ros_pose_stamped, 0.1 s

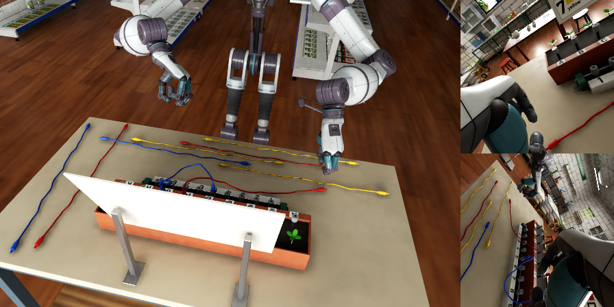R 704 -184 242, 48 -8 -87, 34 93 11, 12, tips 24 35 133, 26 81 135, 9 54 93. L 744 353 109, 2 4 -100, -96 -26 -3, 9, tips 24 -38 133, 26 -79 135, 8 -54 93. Base. Camera 1590 176 861, -74 -13 -66, -20 98 4
right_pose: {position: {x: 0.7040, y: -0.1844, z: 0.2420}, orientation: {x: 0.182, y: 0.950, z: 0.009, w: 0.252}}
right_gripper: {position: 0.0122}
right_thumb: {thumb_x: 0.0244, thumb_y: 0.0350, thumb_z: 0.1332}
right_index: {index_x: 0.0262, index_y: 0.0810, index_z: 0.1352}
right_middle: {middle_x: 0.0086, middle_y: 0.0541, middle_z: 0.0929}
left_pose: {position: {x: 0.7443, y: 0.3526, z: 0.1091}, orientation: {x: -0.794, y: 0.607, z: 0.007, w: 0.022}}
left_gripper: {position: 0.0087}
left_thumb: {thumb_x: 0.0240, thumb_y: -0.0375, thumb_z: 0.1333}
left_index: {index_x: 0.0260, index_y: -0.0793, index_z: 0.1353}
left_middle: {middle_x: 0.0082, middle_y: -0.0540, middle_z: 0.0926}
base: {forward: 0.0000, left: 0.0000, turn_left: 0.000}

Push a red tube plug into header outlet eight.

right_pose: {position: {x: 0.6968, y: -0.1792, z: 0.2458}, orientation: {x: 0.154, y: 0.942, z: -0.021, w: 0.296}}
right_gripper: {position: 0.0126}
right_thumb: {thumb_x: 0.0246, thumb_y: 0.0341, thumb_z: 0.1331}
right_index: {index_x: 0.0262, index_y: 0.0808, index_z: 0.1351}
right_middle: {middle_x: 0.0087, middle_y: 0.0541, middle_z: 0.0931}
left_pose: {position: {x: 0.7365, y: 0.3879, z: 0.0806}, orientation: {x: -0.813, y: 0.583, z: 0.005, w: 0.005}}
left_gripper: {position: 0.0090}
left_thumb: {thumb_x: 0.0244, thumb_y: -0.0371, thumb_z: 0.1333}
left_index: {index_x: 0.0256, index_y: -0.0798, index_z: 0.1352}
base: {forward: -0.0001, left: 0.0001, turn_left: 0.000}
